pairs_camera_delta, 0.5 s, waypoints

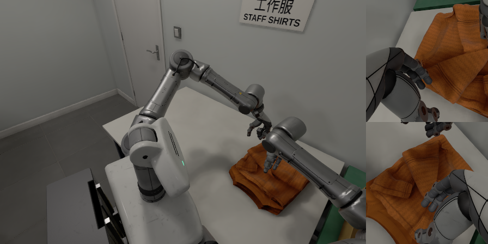R 360 193 762, -24 91 33, 57 -15 81, 40, tips 14 22 134, 25 79 136, 7 79 135, -11 80 131. L 366 68 903, -24 77 59, -97 -18 -16, 44, tips 14 -21 134, 24 -81 135, 6 -81 135, -11 -81 131. Base. Camera 792, -2 -78 -63

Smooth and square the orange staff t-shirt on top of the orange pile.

R: position x=-38 y=+6 z=+47 rotation rx=-0.6 ry=-6.4 rz=-4.5 grip=-1 thumb thumb_x=+0 thumb_y=-1 thumb_z=+0 index index_x=+0 index_y=+1 index_z=+0 middle middle_x=+0 middle_y=+1 middle_z=+0 | L: position x=+56 y=-18 z=+10 rotation rx=-1.4 ry=-24.0 rz=-8.8 grip=-1 thumb thumb_x=+0 thumb_y=+0 thumb_z=+0 index index_x=+0 index_y=+0 index_z=+0 middle middle_x=+0 middle_y=+0 middle_z=+0 ring ring_x=+0 ring_y=-1 ring_z=-1 | base forward=+0 left=+0 turn_left=+0.0
